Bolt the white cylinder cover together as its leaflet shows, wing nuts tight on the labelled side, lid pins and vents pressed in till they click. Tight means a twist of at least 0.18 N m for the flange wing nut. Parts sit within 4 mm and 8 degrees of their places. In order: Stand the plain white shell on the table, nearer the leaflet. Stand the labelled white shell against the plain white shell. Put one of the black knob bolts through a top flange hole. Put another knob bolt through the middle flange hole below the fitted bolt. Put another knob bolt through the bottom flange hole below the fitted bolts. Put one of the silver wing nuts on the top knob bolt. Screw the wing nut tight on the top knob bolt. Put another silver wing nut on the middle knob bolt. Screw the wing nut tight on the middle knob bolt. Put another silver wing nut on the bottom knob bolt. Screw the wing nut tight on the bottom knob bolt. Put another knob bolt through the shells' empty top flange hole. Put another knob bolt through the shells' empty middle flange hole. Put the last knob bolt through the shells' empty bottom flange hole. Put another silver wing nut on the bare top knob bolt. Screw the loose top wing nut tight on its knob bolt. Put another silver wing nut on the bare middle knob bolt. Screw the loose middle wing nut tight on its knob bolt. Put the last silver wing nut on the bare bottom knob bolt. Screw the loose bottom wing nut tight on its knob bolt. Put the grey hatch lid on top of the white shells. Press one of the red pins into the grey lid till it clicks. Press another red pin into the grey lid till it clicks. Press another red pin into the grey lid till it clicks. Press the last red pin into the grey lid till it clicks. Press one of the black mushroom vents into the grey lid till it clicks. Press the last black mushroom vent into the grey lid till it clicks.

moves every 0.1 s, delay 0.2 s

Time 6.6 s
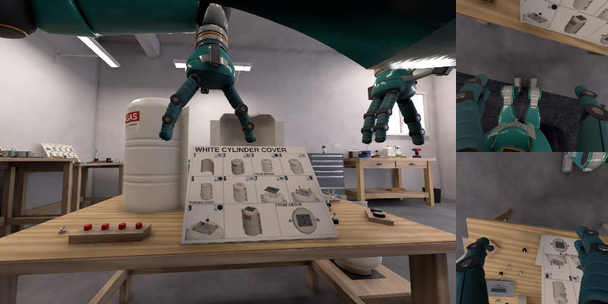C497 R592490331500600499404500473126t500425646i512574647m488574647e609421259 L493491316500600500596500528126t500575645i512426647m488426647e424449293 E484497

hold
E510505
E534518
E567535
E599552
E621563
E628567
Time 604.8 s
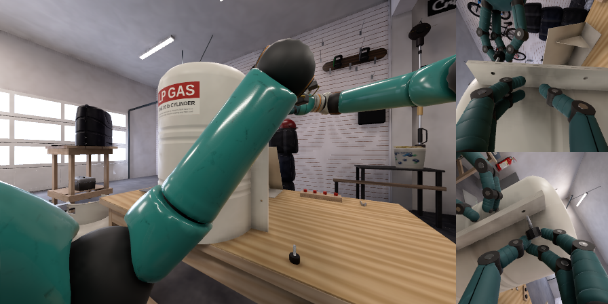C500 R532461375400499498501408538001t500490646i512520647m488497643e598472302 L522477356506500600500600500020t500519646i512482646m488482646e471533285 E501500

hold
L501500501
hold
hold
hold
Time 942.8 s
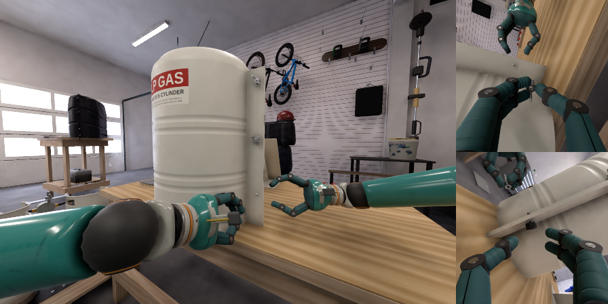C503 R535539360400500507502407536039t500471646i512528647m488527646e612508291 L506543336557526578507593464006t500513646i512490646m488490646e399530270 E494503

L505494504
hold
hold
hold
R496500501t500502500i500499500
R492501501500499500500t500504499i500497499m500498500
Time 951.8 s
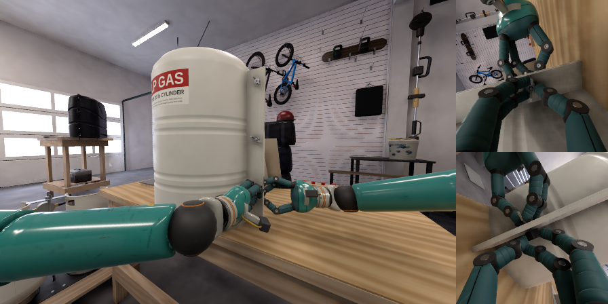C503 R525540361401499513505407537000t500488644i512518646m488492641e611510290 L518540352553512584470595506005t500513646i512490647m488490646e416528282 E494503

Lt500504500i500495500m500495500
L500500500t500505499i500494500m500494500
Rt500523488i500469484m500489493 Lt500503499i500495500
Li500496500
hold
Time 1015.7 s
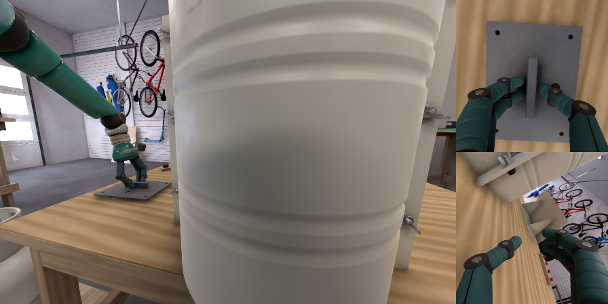C509 R616538303433499575528407524030t500476645i512523646m488523646e627506197 L415552380525597495484500401020t500519646i512481646m488482647e399457318 E534509

Lt500495500i500504500m500505500
Lt500499500i500504501m500500499
Li500504500m500500499
Lt500492497i500504498m500507498
Lt500480491i500512494m500516494
Lt500471484i500520490m500523490
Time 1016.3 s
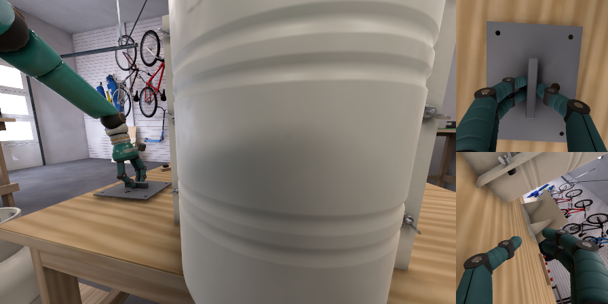C509 R616538303433499575528407524030t500476645i512523646m488523646e627506198 L415552380525597495484500401012t500514646i512486647m488485646e399457318 E534509

Lt500470481i500522489m500525488
Li500523489
Lt500471482
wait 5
L500498500
L500494500
L500488500
L500482500
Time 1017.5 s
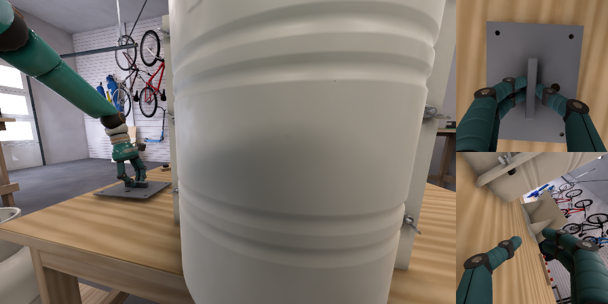C509 R616538303433499575528407524030t500476645i512523646m488523646e627506197 L415551380525597495484500401007t500511645i512487646m488487646e399457318 E534509

L500481500
L500484500
L500491500
hold
hold
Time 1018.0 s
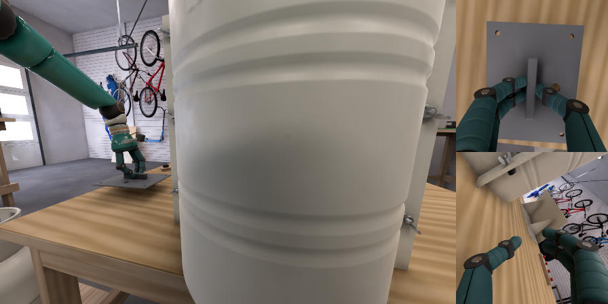C509 R616538303433499575528407524030t500476645i512523646m488523646e627506198 L415543380525597495484500401007t500511645i512487646m488487646e397454316 E534509

hold
R500496500 L501497500
R500491500e499494499 L501491500e499492499
R501485500e497489500 L500484500501500499500e499485499
R501481500e497484500 L499480500e499481499
R499478500500500500500e498482499 L500477500e499480498
R500474500e498480498 L500474500e499480498
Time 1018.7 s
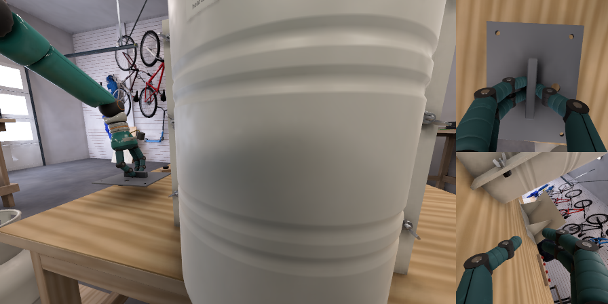C509 R616536303433499575528407524030t500476645i512523646m488523646e627506197 L415542380526597496484500401007t500511645i512487646m488487646e397453315 E534509

R500474500e498479499 L500475500e499480498
R500476500e498479500 L501476501e499480498
R500478500e498480501 L500478500e499481499
R500479500501500499500e498480501 L500478500e498481498
R500478500e497480501 L500477500501501500500e498481498
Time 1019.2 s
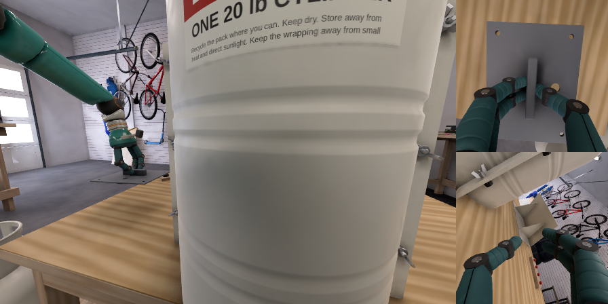C509 R615534302433499575528407524030t500476645i512523646m488523646e625506196 L414540380526596496484501401007t500511645i512487646m488487646e396453313 E534509

R500477500e497480501 L501476501e498481498
R500479500e497481502 L500480500500500500500e498483499
R501480500e496480502 L500480500t500472483i500524488e498483499
R500478500e495479502 L500478500e497482498
R500477500e495478503 L500476500e497482498
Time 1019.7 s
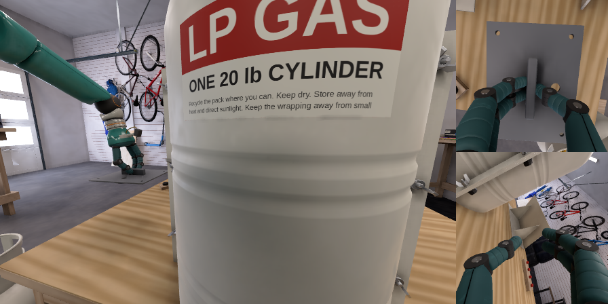C509 R614533301433499575527407523030t500476645i512523646m488523646e623507195 L414540379526596497483501401007t500511645i512487646m488487646e394455311 E534509

R500477500e494478503 L499477500e497483497
R500478500e493479504 L500478500501500500500e497484497
R500479500e492478505 L500479500e496486497
R499481499e490479506 L500480500500500500500e497489498
R500484500e487481509 L500483499e497492498
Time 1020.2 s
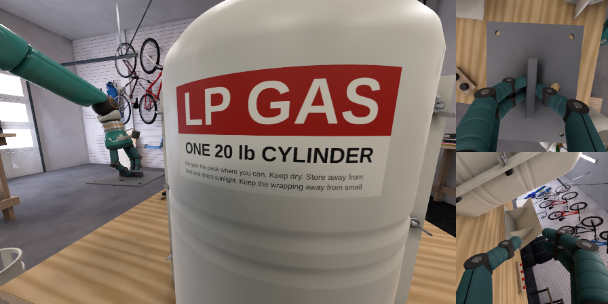C509 R614535300433499575527406523030t500476645i512523646m488523647e619509195 L413541377526596497483502401007t500511645i512487646m488487646e391459308 E534509

R500490500e484483513 L500488499e498496498
R499498499499500501500e486490512 L499495499499500501500e499502499
R499503499e491498507 L499500500499500501500e500506500
R499506499
R501499500499500500500 L501498500500500500500
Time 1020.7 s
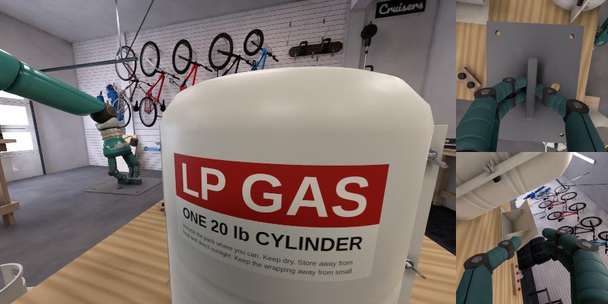C509 R613542298433499575528407523030t500476645i512523646m488523647e611514199 L412548376526596497483501401007t500511645i512487646m488487646e389471306 E534509

hold
L500497500
hold
L502494502500500499500
L505487504499500497500
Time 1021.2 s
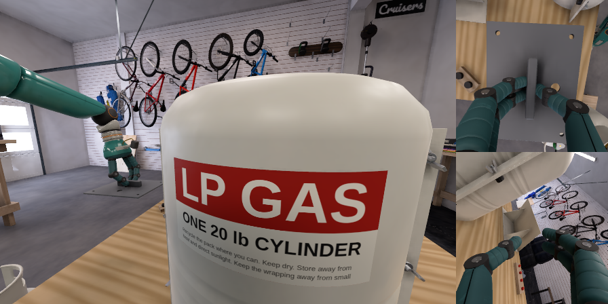C509 R612544298433500575528407525030t500476645i512523646m488523647e610514199 L411549375525597495483500401007t500511645i512487646m488487646e389472306 E534509

L510477506498501495500
L515468506498502494500
L521459506498502493500
L525454504497502493500
L528452499497503493500
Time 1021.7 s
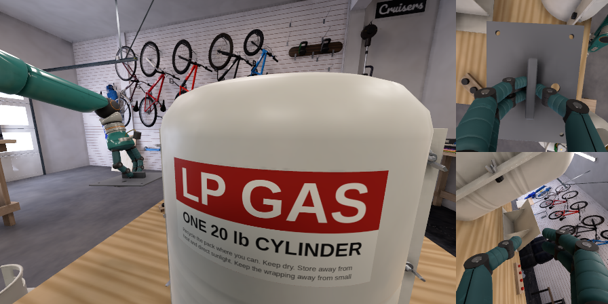C509 R612544298433500575528407525030t500476645i512523646m488523647e610514199 L416540378532595493482499402007t500511645i512487646m488487646e391472308 E534509

L530452495497503494500
L531453491498503496500
L532453488498504497500
L533455484498504498500
L534457481498503498500e503486500
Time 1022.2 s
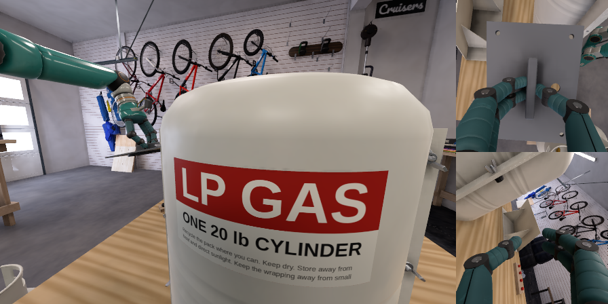C509 R612544298433499575528407525030t500476645i512523646m488523647e610514199 L432515377541590487477496403007t500511645i512487646m488487646e396467311 E534509

L534459478499503499500e503485500
L535461477499503500500
L536462474500503500500
L536468472500503501500
L538468470500502501500
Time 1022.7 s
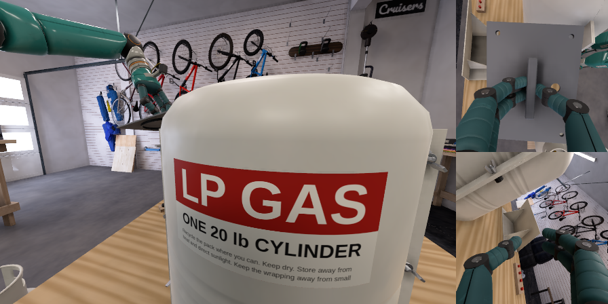C509 R612543298433499575528407524030t500476645i512523646m488523647e610514200 L451491366542589482470494405007t500511645i512487646m488487646e398461311 E534509

L539471468501502501500
L539475466501502502500t500472484i500525487
L541478465502501503500e515493507
L542483465502500503500e518493508
R500500500 L543487463502500503500e523493510
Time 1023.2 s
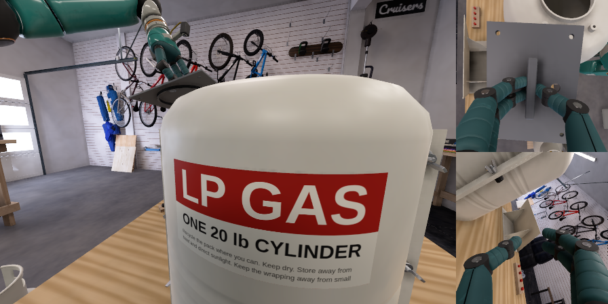C509 R612544298433499575528407525030t500476645i512523646m488523647e610514200 L472475349538591482467495406007t500511645i512487646m488487646e403457313 E534509

L544491463503500503500e526493510
L543496464504499504500
L544500464504498504500
L545504465504498503500
L541507469503498503500
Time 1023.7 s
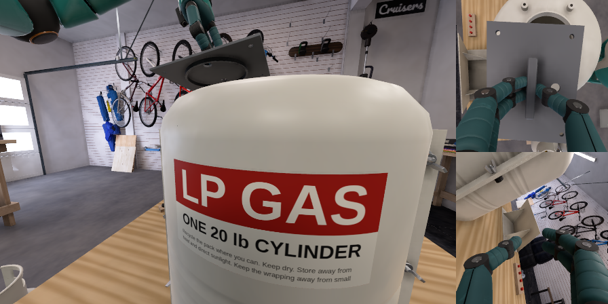C509 R612544298433499575528407524030t500476645i512523646m488523647e610515200 L495469330531594488467499405007t500511645i512487646m488487646e416453318 E534509

L534510474503497502500
L525511482502498501500
L516511488501499501500
L507508494
L502505498
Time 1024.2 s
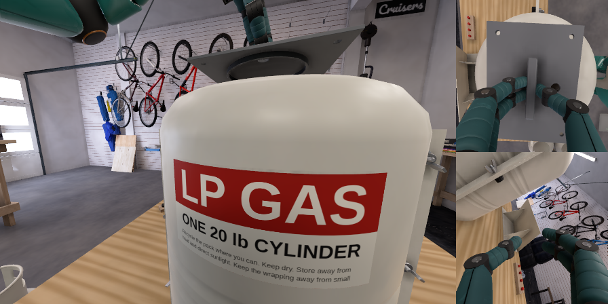C509 R612544298433499575528407525030t500476645i512523646m488523647e610515200 L516474315526597496472503404007t500511645i512487646m488487646e434452322 E534509

hold
hold
hold
L498501500500499501500
L496503501
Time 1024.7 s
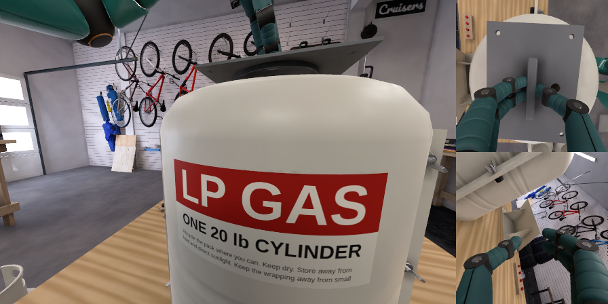C509 R612544298433499575528407525030t500476645i512523646m488523647e610515200 L518477313525597496472503404007t500511645i512487646m488487646e436453323 E534509

L496505501500499501500
L498507500
L499507500
L500505500
L500502500
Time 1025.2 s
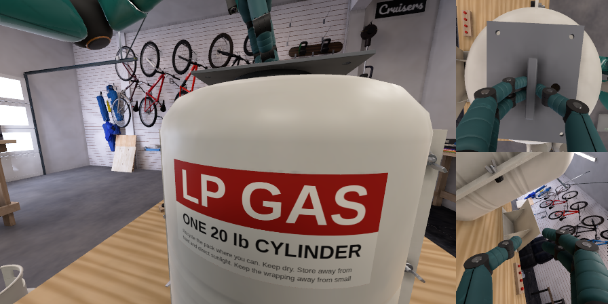C509 R612544298433499575528407525030t500476645i512523646m488523647e610515200 L516480313524597496473503404007t500511645i512487646m488487646e435454323 E534509

hold
hold
L500502500
L500503500
L499505500
L499505500
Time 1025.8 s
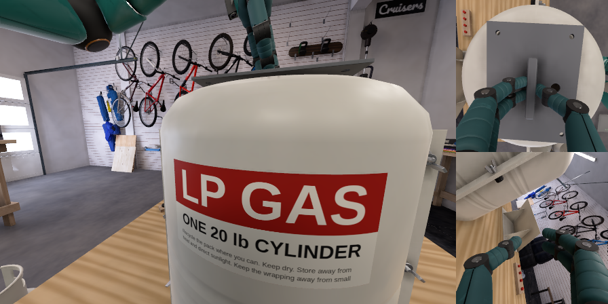C509 R612544298433499575528407525030t500476645i512523646m488523647e610515200 L516481313524597496473503404007t500511645i512487646m488487646e434454323 E534509

L500505500
L501504500
hold
hold
hold
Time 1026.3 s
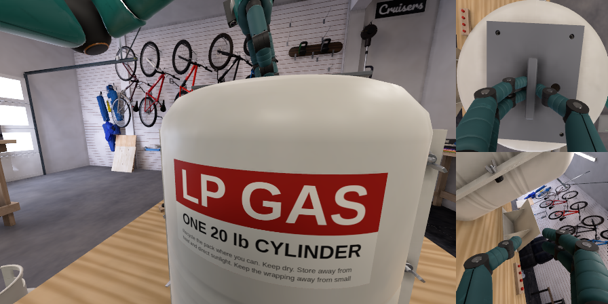C509 R612544298433499575528407525030t500476645i512523646m488523647e610515200 L516484313524597496473503404007t500511645i512487646m488487646e434456323 E534509

L499499500
L499498500
L498497501499500500500e496496499
L498498502499500499500
L498500501499500499500
L498501501
Lt500473485i500525486
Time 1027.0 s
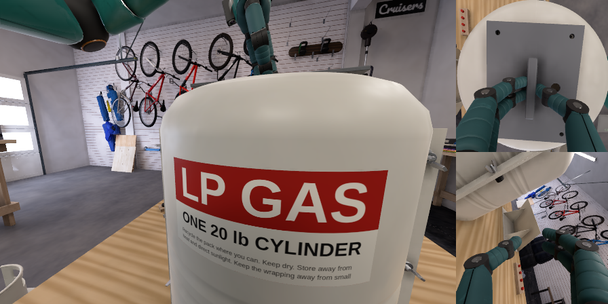C509 R612544298433500575528407525030t500476645i512523646m488523647e610514199 L516483314524597495473502404007t500511645i512487646m488487646e433454323 E534509

hold
hold
L499499501
L499498500
L500499500501500501500
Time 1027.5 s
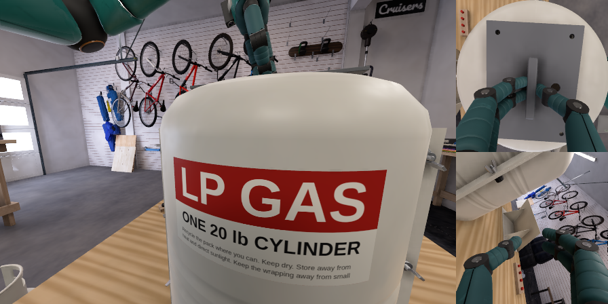C509 R612544298433499575528407524030t500476645i512523646m488523647e610514199 L516483314525597495473502404007t500512645i512487646m488487646e432455323 E534509

L501500499
L501501499501500501500
L501501499
hold
L500500500
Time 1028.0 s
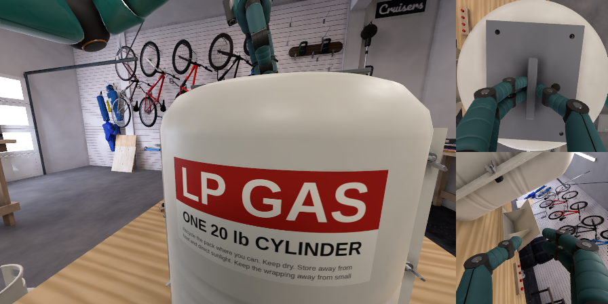C509 R612543298433499575528407525030t500476645i512523646m488523647e610514199 L516483313523597496473503404007t500512645i512487646m488487646e433454323 E534509

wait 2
L500500500t500481491i500517492m500516493
Lt500495499i500504499m500504499
Lt500501500i500499500m500499500
Lt500502500i500498500m500498500
Lt500503499i500497499m500497499
Lt500506499i500495499m500495499
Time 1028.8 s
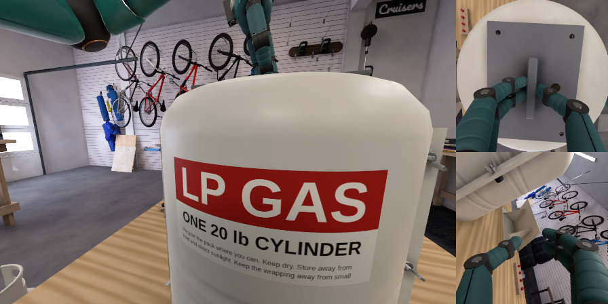C509 R612543298433499575528407524030t500476645i512523646m488523647e610514199 L516483313523597496473503404010t500513646i512486646m488486647e433454323 E534509

Lt500511500i500490501m500491500
Lt500509500i500493501m500493500
Lt500505500
hold
hold
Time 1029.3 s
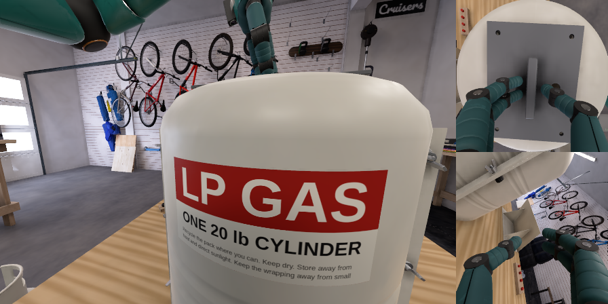C509 R612543298433499575528407525030t500476645i512523646m488523647e610514199 L516483313523597496473503404029t500524646i512477646m488478646e433454323 E534509

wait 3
L499497500
L498492500t500493498i500505499m500505499
L497485501t500497500i500503500m500502500
L496480501t500492498i500506499m500505499
L495476500t500484494i500513496m500513496
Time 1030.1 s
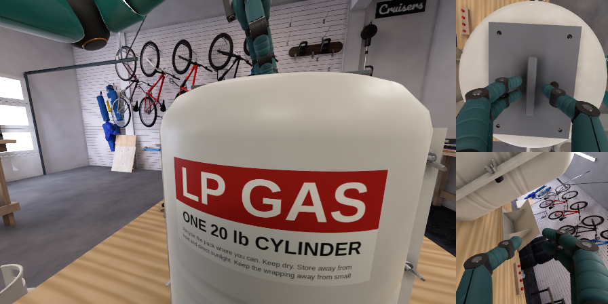C509 R612543298433499575528407525030t500476645i512523646m488523647e610514199 L516481313523597496473503404026t500522645i512478646m488478646e433454323 E534509

L496474500t500502501i500499501m500500501
L497475501
L499478500i500493502
L500484500e503488496
L500490500e500489496
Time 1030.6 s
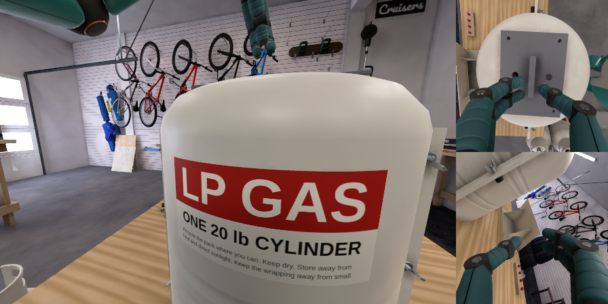C509 R612543298433499575528407524030t500476645i512523646m488523647e610514199 L514468314523597496473503404022t500520645i512481647m488481646e435449322 E534509

L500495500
L500499500
hold
hold
hold
B500499500
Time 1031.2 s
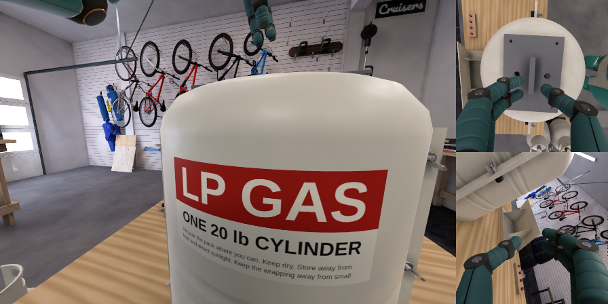C509 R612543298433499575528407525030t500476645i512523646m488523647e610514199 L514464314523597496473503404025t500522645i512479647m488480647e435445320 E534509

B500498501
B500496502
B500495503
B500493503
B500492504
B500491505
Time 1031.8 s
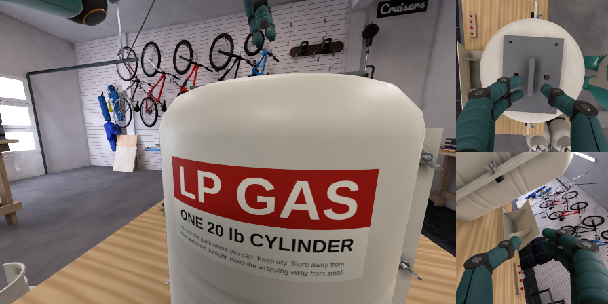C509 R612543298433499575528407525030t500476645i512523646m488523647e610514199 L514464314523597496473503404025t500522645i512479647m488480647e435445321 E534509

B500489505
B501487506
B501486507
B500485508
B500484508
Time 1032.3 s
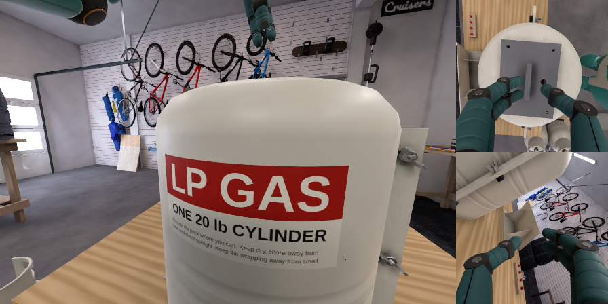C509 R612543298433499575528407524030t500476645i512523646m488523647e610514199 L514464314523597496473503404025t500522645i512479647m488480647e435445321 E534509

B501483508
B501481509
B501479510
B500478511
B500477512
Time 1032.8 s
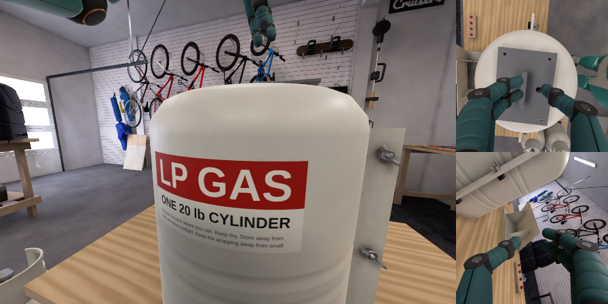C509 R612543298433500575528407525030t500476645i512523646m488523647e610514199 L514464314523597496473503404025t500522645i512479647m488480647e435445321 E534509

B501476512
B501475512
B501474513
B501472514
B501471514
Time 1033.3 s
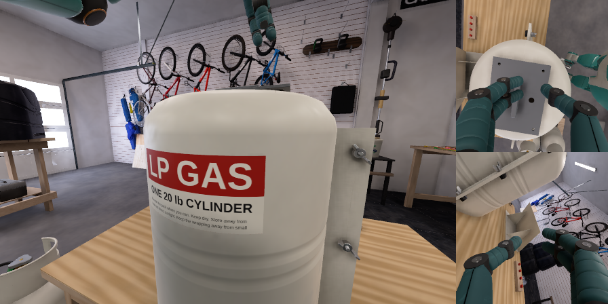C509 R612544298433500575528407525030t500476645i512523646m488523647e609514199 L514464314523597496473503404025t500522645i512479647m488480647e435445321 E534509

B501470514
B501470515
B501469516
B501468516
B501466516
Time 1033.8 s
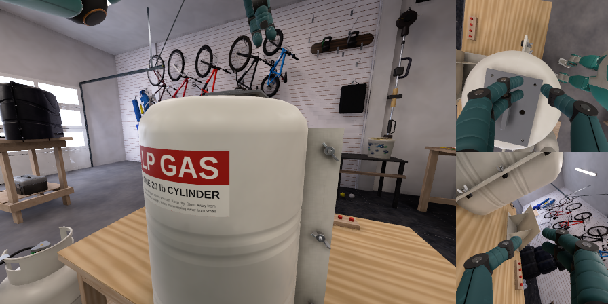C509 R612543298433499575528407525030t500476645i512523646m488523647e609514199 L514464314523597496473503404025t500522645i512479647m488480647e435445322 E534509

B501466517
B501465517
B501464518
B502463518
B502463518
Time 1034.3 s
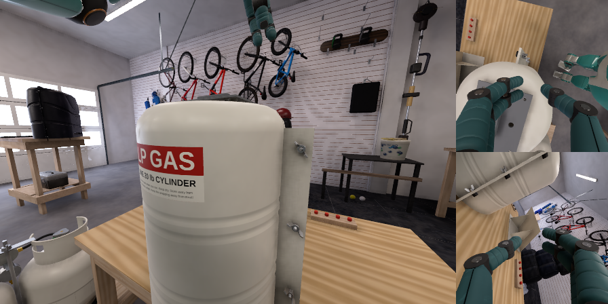C509 R612543298433500575528407525030t500476645i512523646m488523647e609514199 L514464314523597496473503404025t500522645i512479647m488480647e435445322 E534509

B501463518
B501462519
B502461519
B502461519
B501461520
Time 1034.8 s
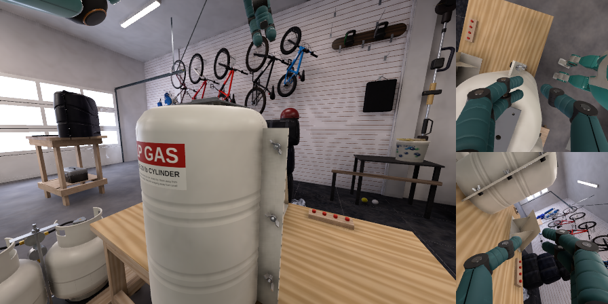C509 R612543298433500575528407525030t500476645i512523646m488523647e609514199 L514464314523597496473503404025t500522645i512479647m488480647e435445322 E534509

B501460520
B502460520
B502460520
B501460520
B501460520
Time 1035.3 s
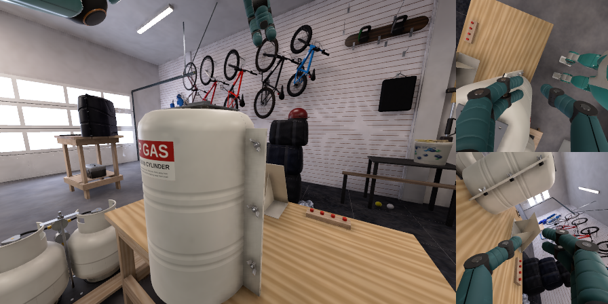C509 R612543298433499575528407524030t500476645i512523646m488523647e609514200 L514464314523597496473503404025t500522645i512479647m488480647e435445322 E534509

B502459520
B502459520
B501460520
B501460519
B502460519
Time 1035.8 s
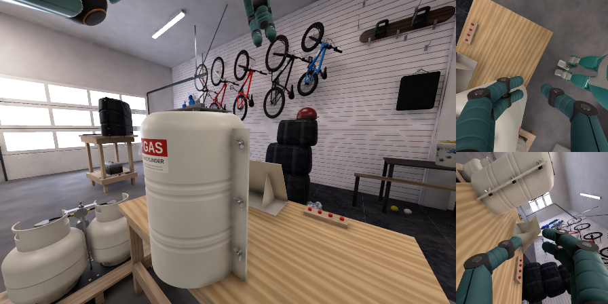C509 R612544298433499575528407525030t500476645i512523646m488523647e608514200 L514464314523597496473503404025t500522645i512479647m488480647e434445322 E534509

B502460520
B501461520
B501461519
B502460519
B502461519
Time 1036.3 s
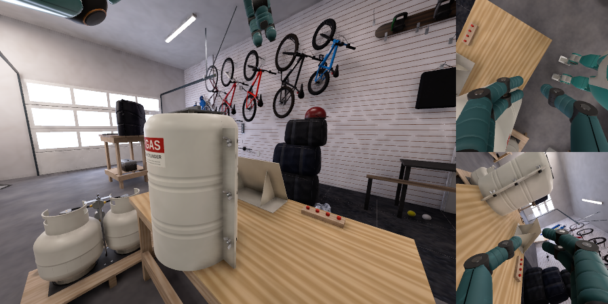C509 R612544298433499575528407525030t500476645i512523646m488523647e608514200 L514464314523597496473503404025t500522645i512479647m488480647e434445322 E534509

B501462519
B501463519
B501463518
B501464518
B502464518
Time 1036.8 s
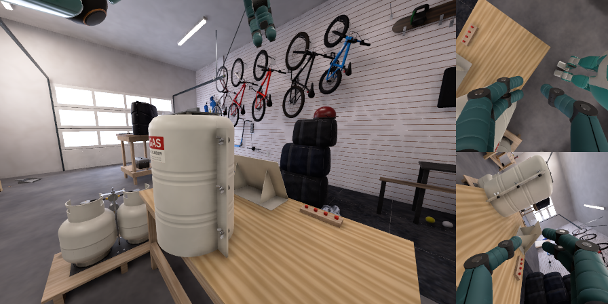C509 R612543298433499575528407524030t500476645i512523646m488523647e609514200 L514464314523597496473503404025t500522645i512479647m488480647e435445322 E534509

B502465517
B501465517
B501466517
B501468516
B501469515
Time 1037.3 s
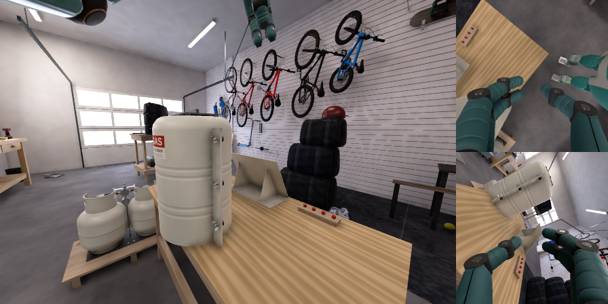C509 R612544298433499575528407525030t500476645i512523646m488523647e609514199 L514464314523597496473503404025t500522645i512479647m488480647e435445322 E534509

B501470515
B501470515
B501471514
B501472513
B501474513
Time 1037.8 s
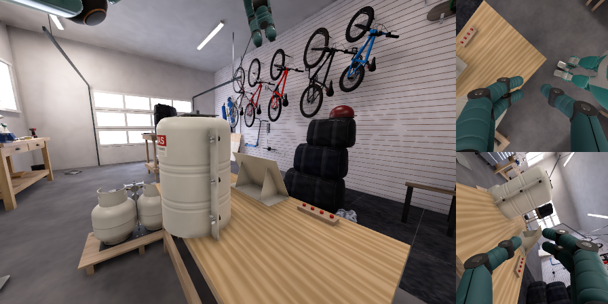C509 R612543298433499575528407525030t500476645i512523646m488523647e609514199 L514464314523597496473503404025t500522645i512479647m488480647e435445322 E534509

B501475512
B501476512
B500478511
B500479511
B501479510
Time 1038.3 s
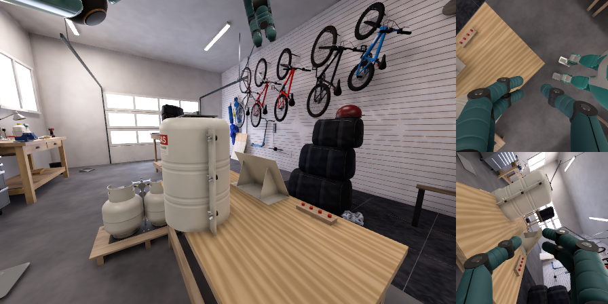C509 R612543298433499575528407524030t500476645i512523646m488523647e609514199 L514464314523597496473503404025t500522645i512479647m488480647e435445321 E534509

B501481509
B500482509
B500483508
B501485508
B501487507
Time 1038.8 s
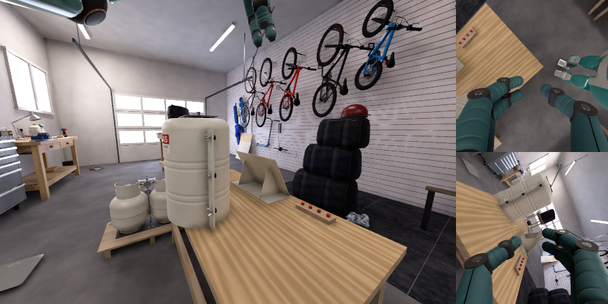C509 R612544298433499575528407525030t500476645i512523646m488523647e610514199 L514464314523597496473503404025t500522645i512479647m488480647e435445321 E534509

B500488506
B500489505
B500490505
B500492504
B500494503
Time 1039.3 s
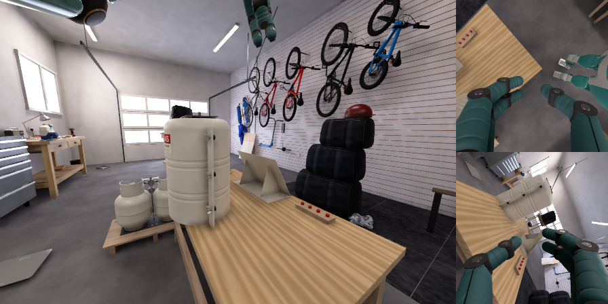C509 R612543298433499575528407524030t500476645i512523646m488523647e610514199 L514464314523597496473503404025t500522645i512479647m488480647e435445321 E534509

B500495502
B500496502
hold
hold
hold
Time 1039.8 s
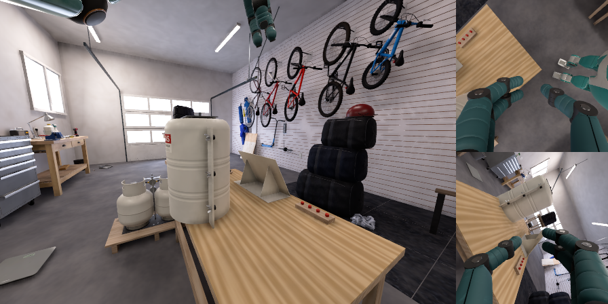C509 R612543298433499575528407524030t500476645i512523646m488523647e610514199 L514464314523597496473503404025t500522645i512479647m488480647e435445321 E534509

hold
hold
hold
B501499500
B502498502
